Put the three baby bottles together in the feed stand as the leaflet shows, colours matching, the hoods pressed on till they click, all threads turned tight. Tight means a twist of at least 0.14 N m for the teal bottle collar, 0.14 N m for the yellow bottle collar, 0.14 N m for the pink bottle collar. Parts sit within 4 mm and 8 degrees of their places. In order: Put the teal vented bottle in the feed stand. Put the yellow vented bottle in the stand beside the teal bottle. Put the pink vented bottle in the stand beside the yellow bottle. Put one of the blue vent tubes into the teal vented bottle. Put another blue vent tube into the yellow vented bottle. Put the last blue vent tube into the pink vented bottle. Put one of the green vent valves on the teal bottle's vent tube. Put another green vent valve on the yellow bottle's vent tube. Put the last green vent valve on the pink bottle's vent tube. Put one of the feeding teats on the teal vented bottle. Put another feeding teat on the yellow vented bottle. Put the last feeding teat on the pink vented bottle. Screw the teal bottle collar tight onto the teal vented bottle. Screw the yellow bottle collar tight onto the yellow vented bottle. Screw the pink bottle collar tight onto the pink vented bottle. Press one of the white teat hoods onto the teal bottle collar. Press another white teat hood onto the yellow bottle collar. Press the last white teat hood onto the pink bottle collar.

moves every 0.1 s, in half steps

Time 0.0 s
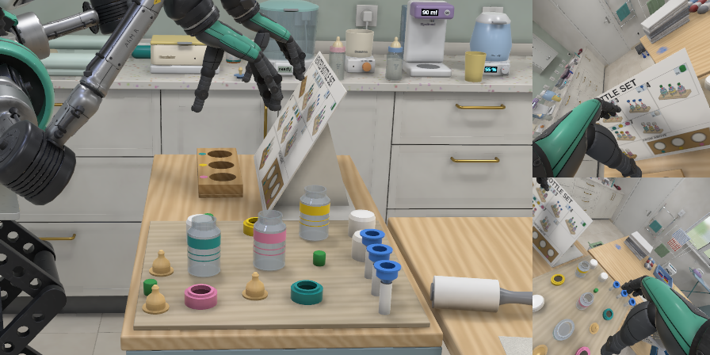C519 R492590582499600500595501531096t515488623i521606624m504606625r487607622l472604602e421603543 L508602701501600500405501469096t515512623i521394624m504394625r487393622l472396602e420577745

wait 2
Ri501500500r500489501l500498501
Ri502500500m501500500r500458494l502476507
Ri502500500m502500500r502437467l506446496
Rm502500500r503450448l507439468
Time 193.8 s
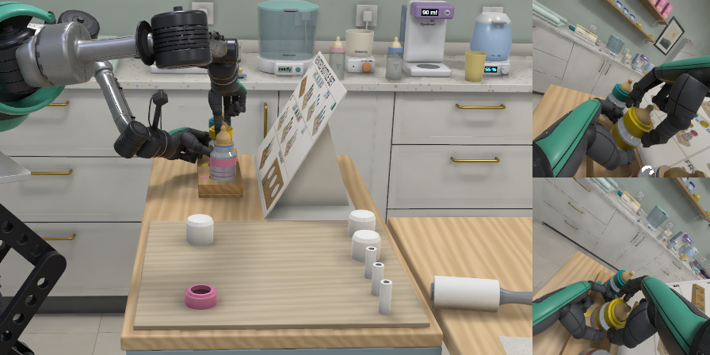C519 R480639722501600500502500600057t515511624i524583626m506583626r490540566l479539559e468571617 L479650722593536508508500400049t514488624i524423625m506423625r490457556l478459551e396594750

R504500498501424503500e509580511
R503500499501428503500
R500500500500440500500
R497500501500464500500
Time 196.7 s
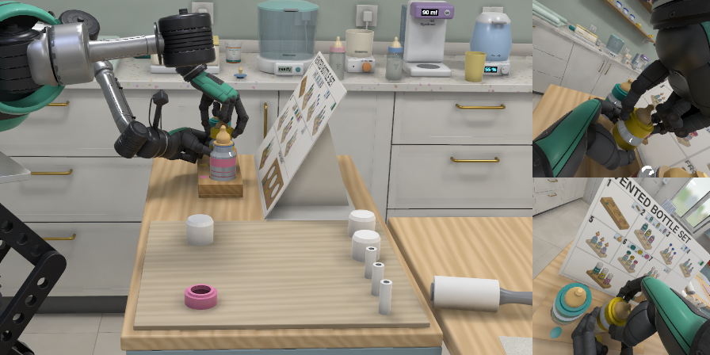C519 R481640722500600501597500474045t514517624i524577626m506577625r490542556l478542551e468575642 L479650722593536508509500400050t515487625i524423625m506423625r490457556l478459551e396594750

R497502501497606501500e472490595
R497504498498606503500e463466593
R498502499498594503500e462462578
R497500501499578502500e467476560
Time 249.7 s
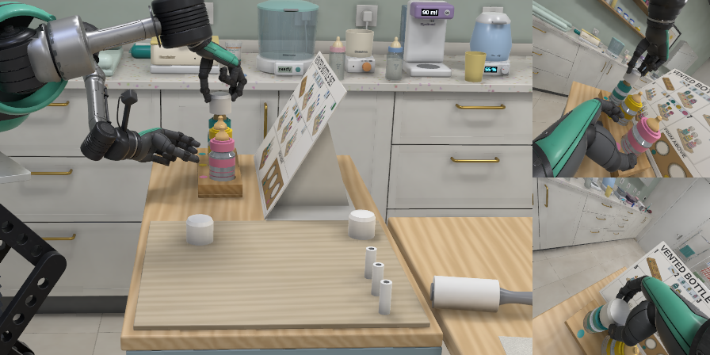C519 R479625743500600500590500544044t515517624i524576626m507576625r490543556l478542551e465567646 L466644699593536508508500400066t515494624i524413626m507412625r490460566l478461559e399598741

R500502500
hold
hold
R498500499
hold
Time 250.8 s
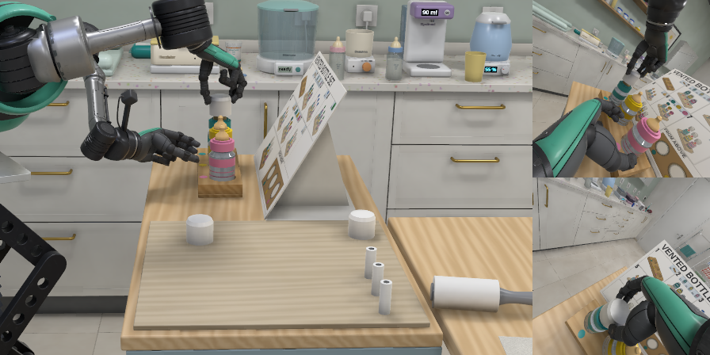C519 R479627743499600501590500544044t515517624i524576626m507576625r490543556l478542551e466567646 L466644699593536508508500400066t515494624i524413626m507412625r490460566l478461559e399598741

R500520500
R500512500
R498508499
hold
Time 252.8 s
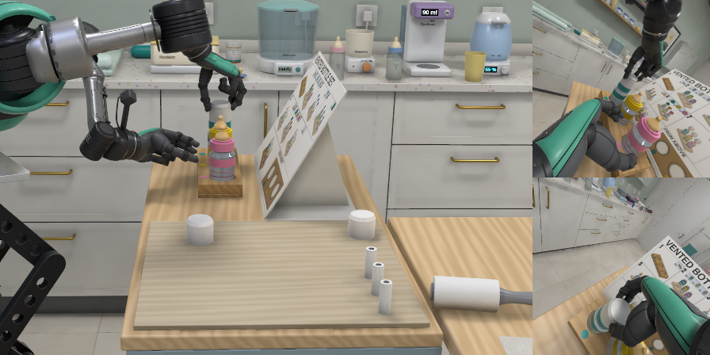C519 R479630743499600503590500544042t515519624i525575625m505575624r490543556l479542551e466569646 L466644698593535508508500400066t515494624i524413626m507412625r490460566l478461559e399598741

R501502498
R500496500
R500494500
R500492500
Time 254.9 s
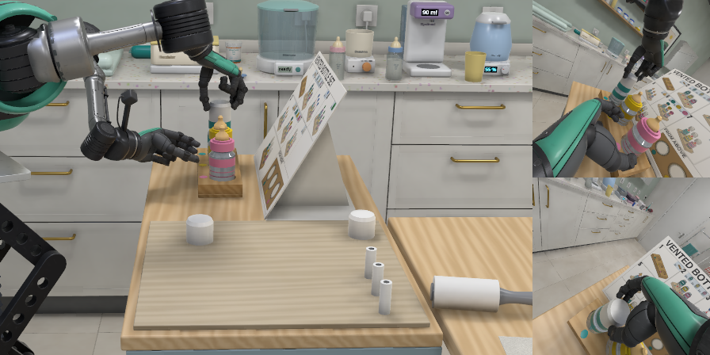C519 R479630743499600502590500544053t515513624i525581625m507581625r490543556l478541551e466569646 L466644699593536508508500400066t515494624i524413626m507412625r490460566l478461559e399598741

Rt500497500i499502500m500502500r500498507l501498506
R499486497t500497500i499503500m500503500r500499504l500499503
R499464497t500494500i499507500m500507500r500500504e497482493
R505452475r500500502l500500502e500474471
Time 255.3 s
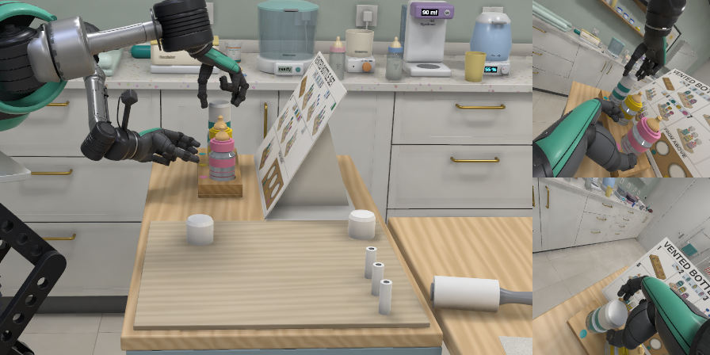C519 R479627743498600502590500544065t515507624i524586626m507586625r490541562l478540556e466567645 L466645699593536508508500400066t515494624i524413626m507412625r490460566l478461559e399598741

R515454438i500504500r500500502e507480437
R522470406r500500502e510490403
R525488391r500500502l501500502e506500391
R529504386498498499500e500510389
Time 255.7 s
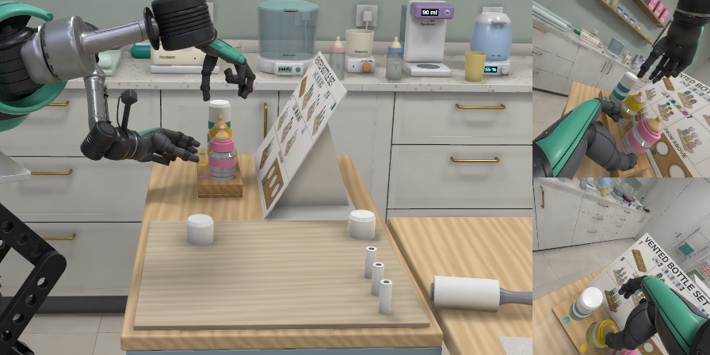C519 R483620726499600503590500544072t515503624i524590626m507591625r490541565l478539558e467565628 L466644699593536508508500400066t515494624i524413626m507412625r490460566l478461559e399598741

R529514386r500499501e493520389
R527516388497500501500e485524391
R526518390e476528392
R526518390e468534394
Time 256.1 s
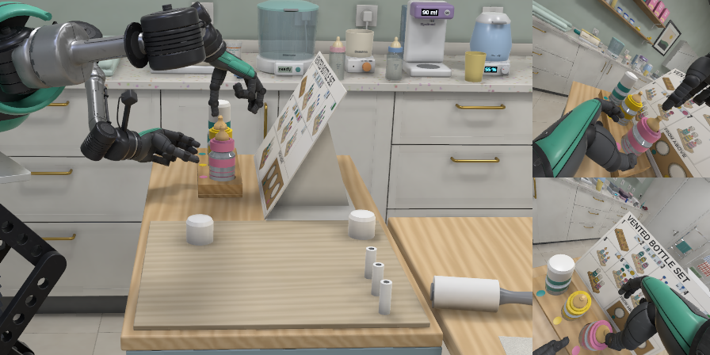C519 R489623703499600502590500544073t515503624i524590626m507591625r490540566l479539559e464570605 L466645699593536508508500400066t515494624i524413626m507412625r490460566l478461559e399598741

R527516388e459538397
R526518387e449538400
R526518390498500499500
R526516390
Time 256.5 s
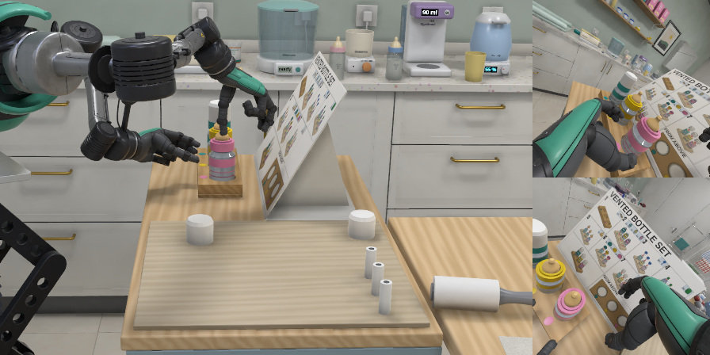C519 R494627680499600502590500545073t515503624i524590626m507591625r490540566l479539559e454578583 L466644699593536508508500400066t515494624i524413626m507412625r490460566l478461559e399598741

R527518388
R529518389
R534518393
R542518395497500501500e439534458
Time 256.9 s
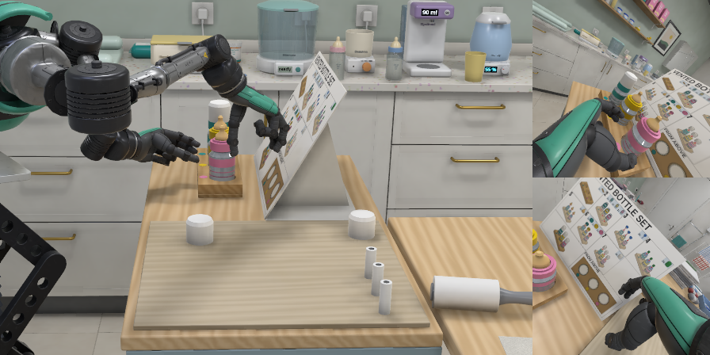C519 R500631657499600502589500545073t515503624i524590626m507591625r490540566l479539559e439586569 L466644699593536508508500400066t515494624i524413626m507412625r490460566l478461559e399598741

R550520398e451532472
R563520410
R577522422
R591522444
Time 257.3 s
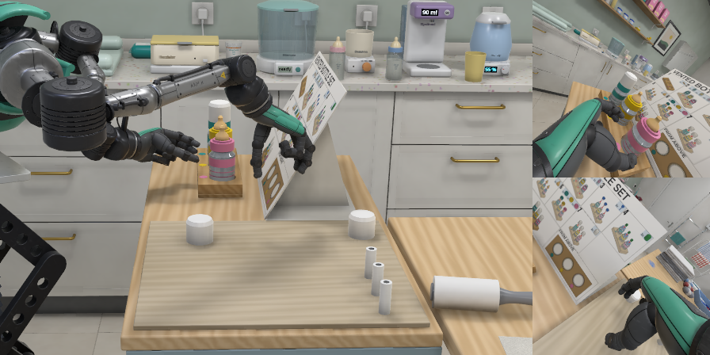C519 R513635637499600501589500545073t515503624i524590626m507591625r490540566l479539559e433590565 L466644699593536508508500400066t515494624i524413626m507412625r490460566l478461559e399598741

R603520469
R611520493
R613522509
R605524516
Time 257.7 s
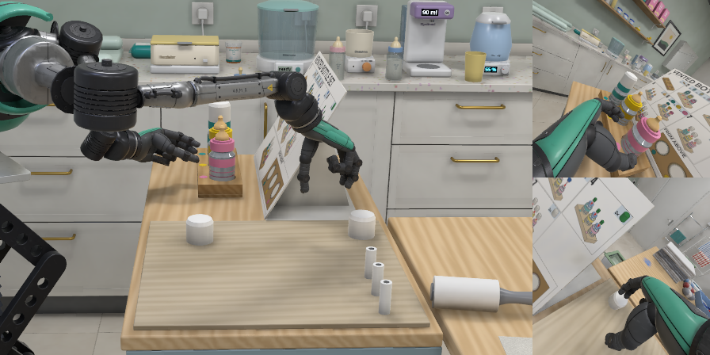C519 R535640634498600501589501545073t515503624i524590626m507591625r490540566l479539559e445584574 L466645699593536508508500400066t515494624i524413626m507412625r490460566l478461559e399598741

R589528515498502496500
R563530511
R532528507499500497500
R511520505
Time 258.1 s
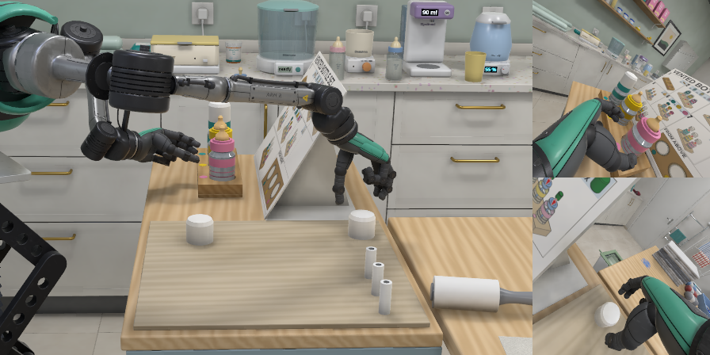C519 R549646635499600500590501544073t515503624i524590626m507591625r490540566l479539559e455582584 L466645699593536508508500400066t515494624i524413626m507412625r490460566l478461559e399598741

R501514503
R499506502
R499504502
hold
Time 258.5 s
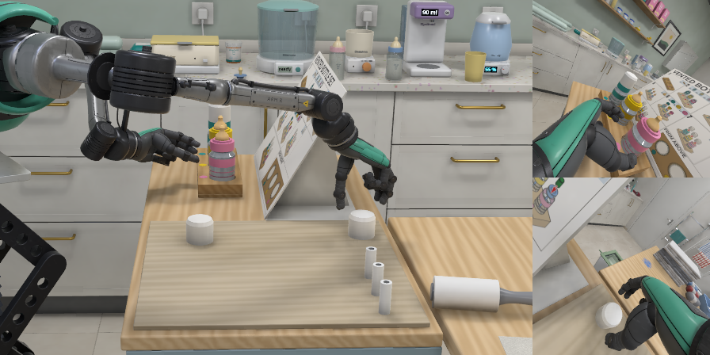C519 R550648636500600500590500545073t515503624i524590626m507591625r490540566l479539559e455582585 L466645699593536508508500400066t515494624i524413626m507412625r490460566l478461559e399598741

hold
hold
R503512499t500507500i500495500m500494500
R506528499t500512500i500490500m500489500
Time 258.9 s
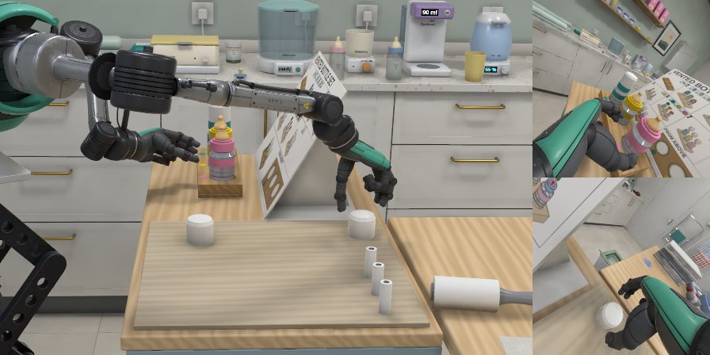C519 R550650636500600500590500545066t515507624i524588626m507587625r490540566l479539559e456582585 L466644699593536508508500400066t515494624i524413626m507412625r490460566l478461559e399598741

R504536501t500513500i500489500m500488500
R503532502t500512500i500489500m500488500e509500511
R500522500t500499500i500499500m500499500
R500512500t501503500i500499500m499498500r500500499l500500499
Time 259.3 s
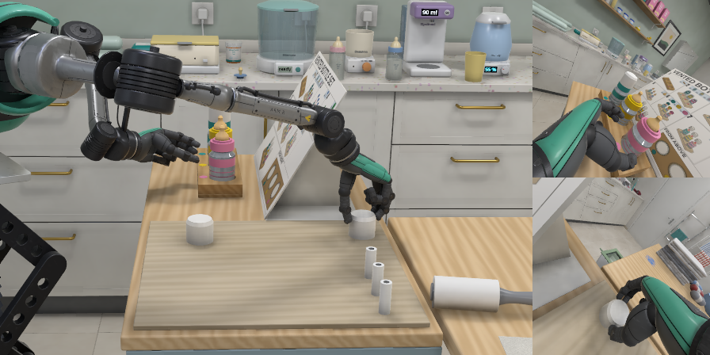C519 R550655636500600500590500545049t514515624i524578626m507578626r490540566l479539559e457583587 L466645699593536508508500400066t515494624i524413626m507412625r490460566l478461559e399598741

Rt501508499i500498499m499498499r500500497l500500497
Rt501510499i500495499m500495499
Rt500510499i499494500m500494499r500500497
Rt500511499i499494500m500493499r500500497l501501498
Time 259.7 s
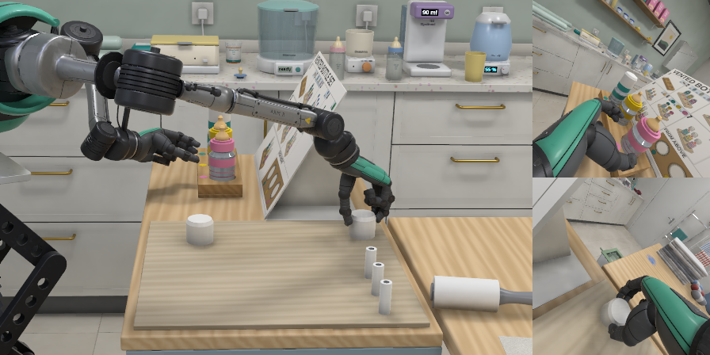C519 R551656636500600500590500545045t515517624i524577626m506577625r490540563l478539556e457583587 L466645699593536508508500400066t515494624i524413626m507412625r490460566l478461559e399598741

R500494500l501501498
R498476499i500494499r500500497l501501498
R493454500t501512498l500500498
R475432498r500501497l500500498
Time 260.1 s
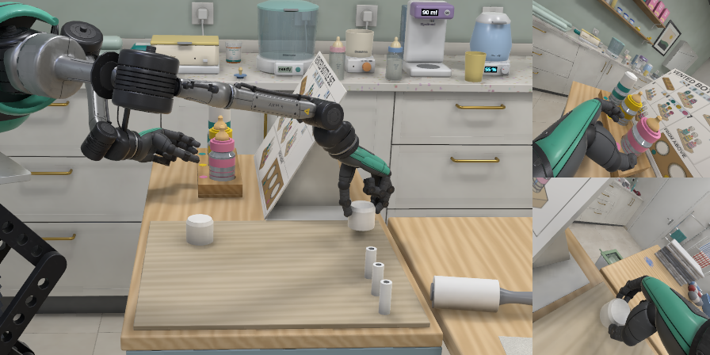C519 R550650636500600500590500544044t515517624i524576625m506576625r490540560l479540554e456582586 L466645699593536508508500400066t515494624i524413626m507412625r490460566l478461559e399598741

R452420492500498500500
R427426489r500501498l500501498
R410442487500496500500
R399458489
